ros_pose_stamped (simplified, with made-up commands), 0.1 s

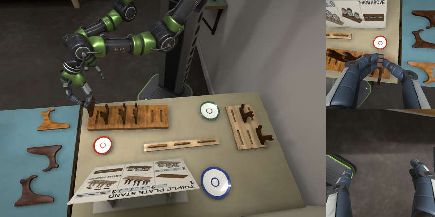R 487 -283 878, 33 -1 -94, 64 -73 23, 126, tips 0 -75 146, 12 74 147, -12 74 147. L 687 -50 1092, 33 36 -87, 59 -80 -11, 3, tips 0 10 144, 12 -10 146, -12 -10 146. Base. Camera 836 407 1759, -41 -21 -89, -52 86 4
right_pose: {position: {x: 0.4866, y: -0.2834, z: 0.8783}, orientation: {x: 0.917, y: 0.362, z: 0.154, w: 0.065}}
right_gripper: {position: 0.1261}
right_thumb: {thumb_x: 0.0000, thumb_y: -0.0748, thumb_z: 0.1456}
right_index: {index_x: 0.0115, index_y: 0.0736, index_z: 0.1467}
right_middle: {middle_x: -0.0115, middle_y: 0.0736, middle_z: 0.1467}
left_pose: {position: {x: 0.6869, y: -0.0497, z: 1.0923}, orientation: {x: -0.922, y: -0.290, z: -0.220, w: 0.128}}
left_gripper: {position: 0.0028}
left_thumb: {thumb_x: 0.0000, thumb_y: 0.0099, thumb_z: 0.1443}
left_index: {index_x: 0.0115, index_y: -0.0099, index_z: 0.1464}
left_middle: {middle_x: -0.0115, middle_y: -0.0101, middle_z: 0.1462}
base: {forward: 0.0000, left: 0.0000, turn_left: 0.000}

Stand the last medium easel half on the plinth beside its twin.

right_pose: {position: {x: 0.4866, y: -0.2833, z: 0.8783}, orientation: {x: 0.917, y: 0.362, z: 0.155, w: 0.065}}
left_pose: {position: {x: 0.6922, y: -0.0572, z: 1.0224}, orientation: {x: -0.922, y: -0.295, z: -0.219, w: 0.125}}
left_gripper: {position: 0.0000}
left_thumb: {thumb_x: 0.0000, thumb_y: -0.0172, thumb_z: 0.1283}
left_index: {index_x: 0.0115, index_y: 0.0149, index_z: 0.1326}
left_middle: {middle_x: -0.0115, middle_y: 0.0142, middle_z: 0.1329}
base: {forward: 0.0000, left: 0.0001, turn_left: 0.000}
